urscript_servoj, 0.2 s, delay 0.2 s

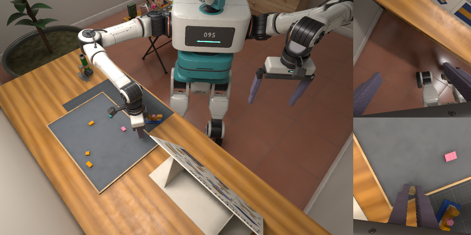R joints 99 52 -104 99 -86 82 -61, 477 -272 855, 1 0 -100, -95 -31 -1, 14. L joints 135 36 -114 86 -55 98 -135, 462 213 1099, 0 0 -100, 0 -100 0, 128. Torso joints 304. Base. Camera 987 -76 1665, -60 -5 -80, -7 100 0
servoj([1.7238, 0.9054, -1.8196, 1.7306, -1.5044, 1.4252, -1.0722]) # right
rq_move(227) # right
servoj([2.3538, 0.6334, -1.9865, 1.5054, -0.9679, 1.7036, -2.3616]) # left
rq_move(0) # left
set_torso([0.304])
set_base([0.000, 0.000, 0.0000])

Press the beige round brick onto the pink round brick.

servoj([1.7777, 1.0240, -1.8451, 2.1060, -1.5288, 1.4293, -0.6545]) # right
rq_move(254) # right
servoj([2.3539, 0.6337, -1.9868, 1.5077, -0.9690, 1.7020, -2.3601]) # left
set_base([0.000, 0.000, -0.0001])
